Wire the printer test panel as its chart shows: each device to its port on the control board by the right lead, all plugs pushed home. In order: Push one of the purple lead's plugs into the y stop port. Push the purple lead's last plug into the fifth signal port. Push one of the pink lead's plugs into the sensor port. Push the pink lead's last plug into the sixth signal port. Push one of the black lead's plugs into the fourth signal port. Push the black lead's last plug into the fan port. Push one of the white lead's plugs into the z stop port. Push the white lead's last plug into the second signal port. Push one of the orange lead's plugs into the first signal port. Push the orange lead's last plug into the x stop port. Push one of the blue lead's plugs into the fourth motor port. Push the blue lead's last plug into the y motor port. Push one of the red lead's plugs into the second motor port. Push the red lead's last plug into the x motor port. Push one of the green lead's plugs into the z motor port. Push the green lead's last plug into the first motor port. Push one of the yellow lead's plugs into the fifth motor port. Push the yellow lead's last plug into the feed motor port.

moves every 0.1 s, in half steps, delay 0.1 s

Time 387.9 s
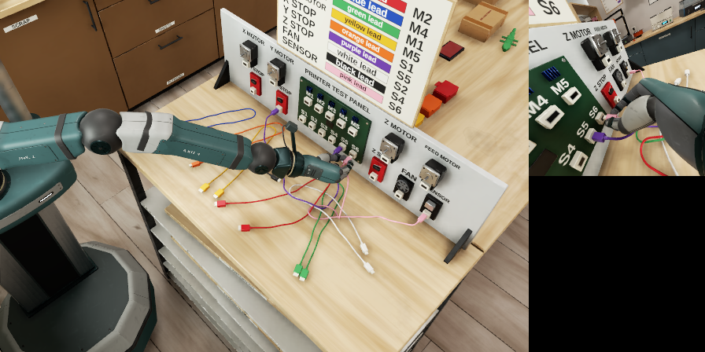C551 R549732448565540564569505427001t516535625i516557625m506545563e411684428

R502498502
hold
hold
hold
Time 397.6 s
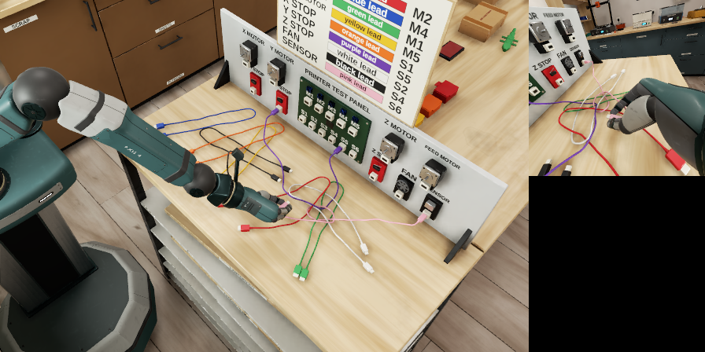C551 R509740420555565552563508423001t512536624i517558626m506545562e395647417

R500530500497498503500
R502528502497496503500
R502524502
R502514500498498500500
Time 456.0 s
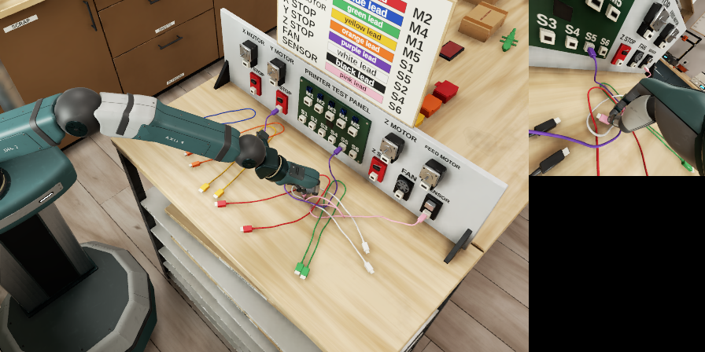C551 R523745434513598517598491482000t515542623i517553624m507544568e405665423

R495488503501500504500t500488501m500500502
R495494505m500500502
Rt500498501
R498498500
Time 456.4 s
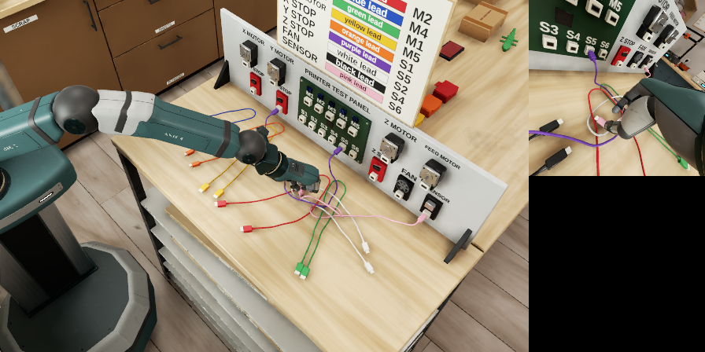C551 R522743434510598517598493481010t515529624i515565625m507543573e405664424

hold
hold
hold
R498500500505506503500t500506500i500496500
R496502501510512506500
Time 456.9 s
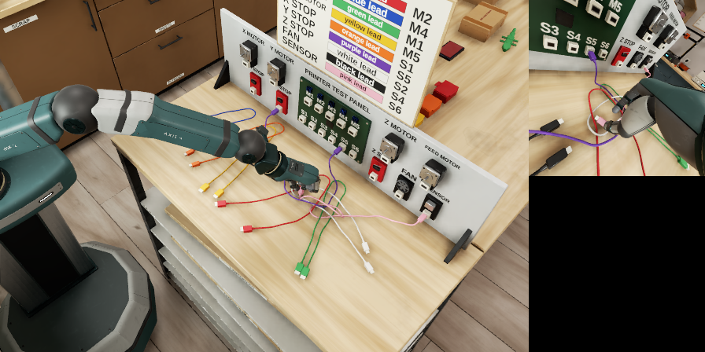C551 R522743434510598518598493481011t515529624i515565625m507543574e405664424

R494502501511514506500
R494500499511514506500t500504500i500496500
R496500499t500501500i500499500
Rt500505498i501495498m500500498
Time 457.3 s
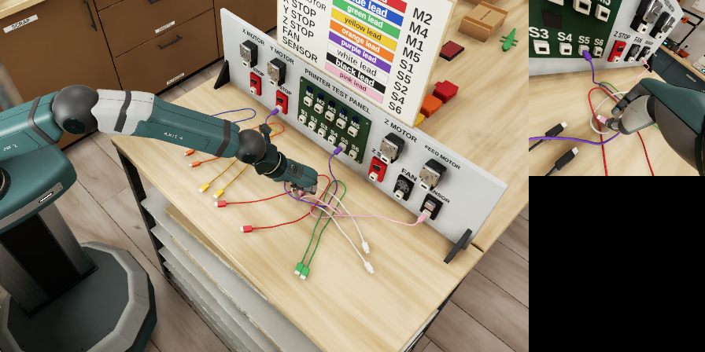C551 R521743435508597525596500471002t515535625i515560626m507543574e405664424

Rt500502499i500499499m499500500
Rt500505498i501496499m500500499
Rt501507498i501494499m500500497
Rt500508498i501493498
Rm500500497
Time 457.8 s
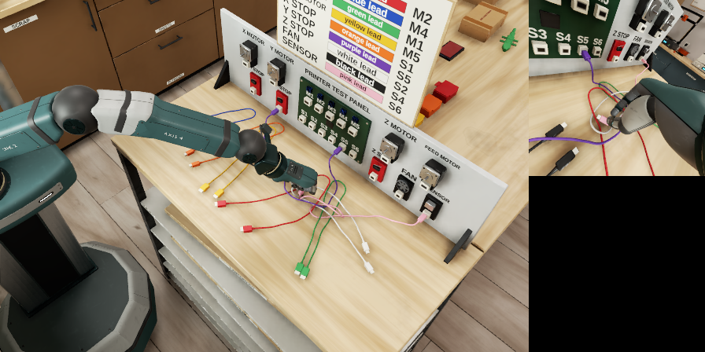C551 R521743435508597525596500471000t516539623i516557624m506544573e405664424

Rt499495502i499504502m500500503
R500500500t500497501i500503501m500500503
R500506500t500495502i500503502m500500504
R500510500i500501501
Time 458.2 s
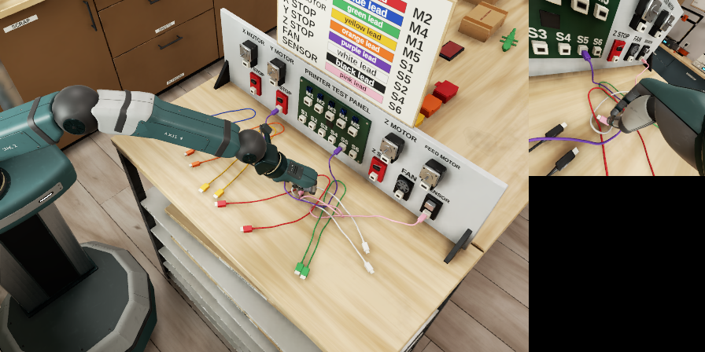C551 R521743435508597525596500471000t515540624i516557625m506544573e405664424

R500512500m500500501
R500510500t500499500
R500508500
R500506500
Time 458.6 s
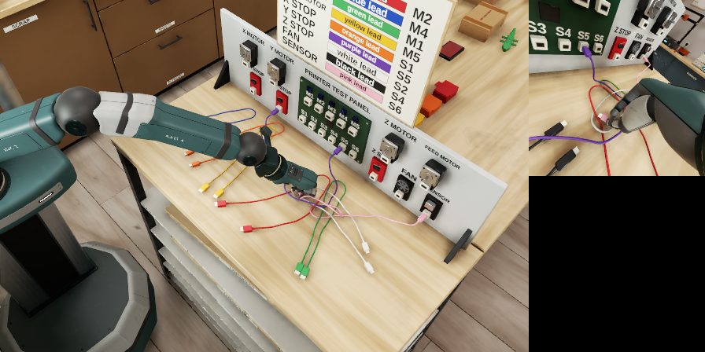C551 R521746435508597525596500471000t515537624i516558626m506544575e405665424

R500504500
R500504500
hold
hold
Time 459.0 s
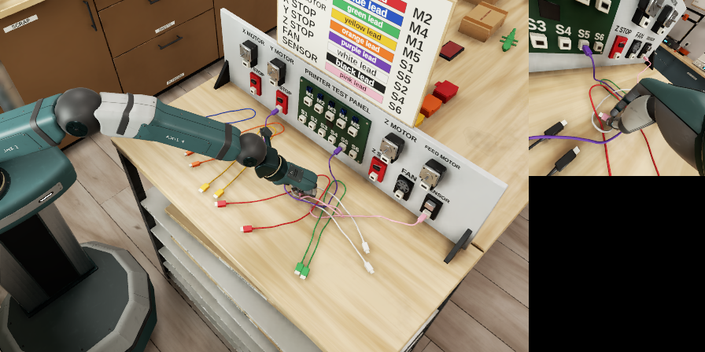C551 R521746435508597525596500471000t515537624i516558626m506544575e406665424

hold
R500498500502502500500
R500494500504504499500
R498490500
R496488501
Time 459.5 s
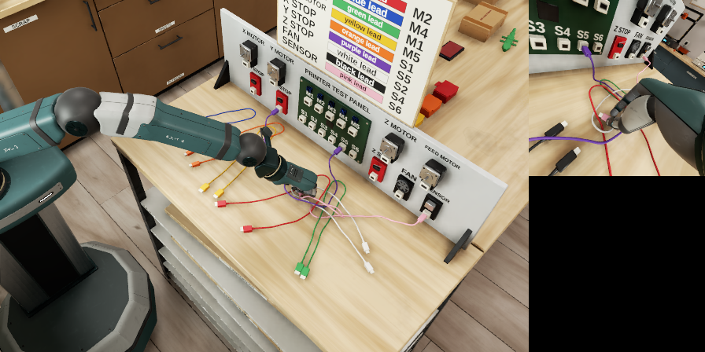C551 R521746435508596526595500470000t515537624i516558626m506544575e405665424

R491490504
R489494505
R487498505
R486502503
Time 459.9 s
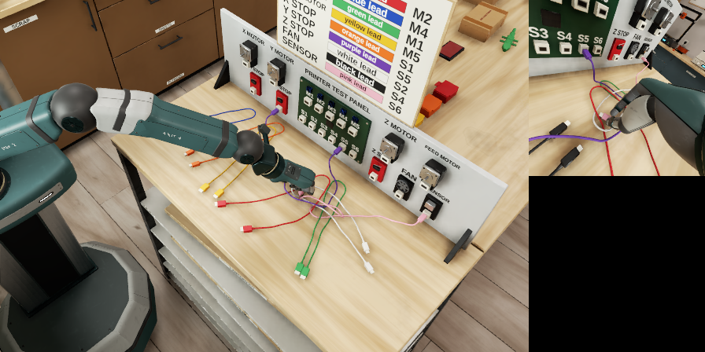C551 R520744436508596526595500470000t515537624i516558626m506544575e404662424

R490504502
R496506501
R500506500i500499499
R500508500
